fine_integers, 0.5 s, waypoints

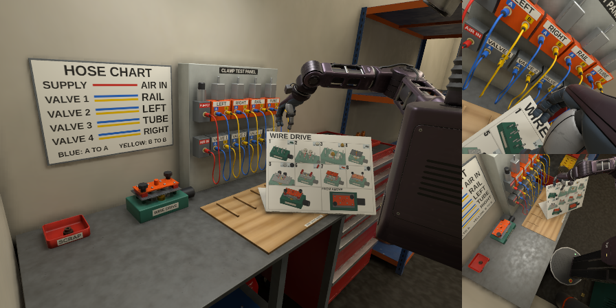R 515 -314 325, 0 0 -100, 90 -44 0, 43, tips 12 12 104, 20 66 105, 5 67 105, -8 34 56, -17 33 50. Base. Camera 61 506 497, 62 -73 -30, -75 -66 4
51456,-31421,32481,26647,16606,42,4258,1197,1161,10413,2002,6647,10543,545,6710,10518,-817,3354,5572,-1747,3255,4986,0,0,0

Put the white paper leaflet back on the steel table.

51433,-31343,32522,26643,16607,35,4240,1212,1167,10416,1993,6711,10544,539,6768,10478,-820,3358,5589,-1730,3240,4936,-4060,-1982,-1814
